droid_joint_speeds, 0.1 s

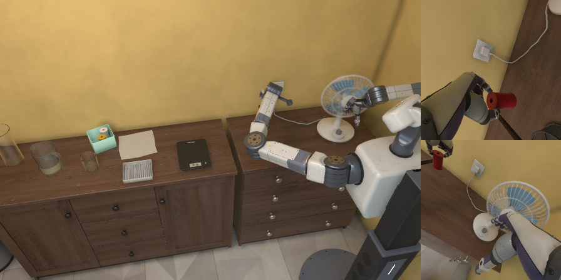R joints 106 32 -83 126 -107 97 -88, 448 -54 282, 0 0 -100, 100 0 0, 96, tips 15 -12 123, 21 106 124, 4 106 125, -13 107 122, -28 104 102. L joints 76 45 -63 82 57 -68 -4, 708 301 202, 19 32 -93, -86 51 0, 23, tips 15 -21 124, 15 -73 125, 6 -44 63, -10 -41 57, -22 -41 51. Torso joints 660. Base. Camera -717 820 1343, 73 -11 -68, -17 -98 -2

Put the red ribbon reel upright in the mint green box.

[0.00, 0.00, 0.00, 0.00, 0.00, 0.00, 0.00, 0.00, 0.000, 0.000, 0.000, 0.000, 0.000, 0.000, 0.000, 0.000, 0.000, 0.000, 0.000, 0.000, 0.000, 0.000, 0.000, 0.01, 0.15, 0.07, -0.28, -0.22, -0.08, 0.23, 0.92, 0.000, 0.000, 0.000, 0.000, 0.000, 0.000, 0.000, 0.000, 0.000, 0.000, 0.000, 0.000, 0.000, 0.000, 0.000, 0.000, 0.000, 0.000, 0.00]
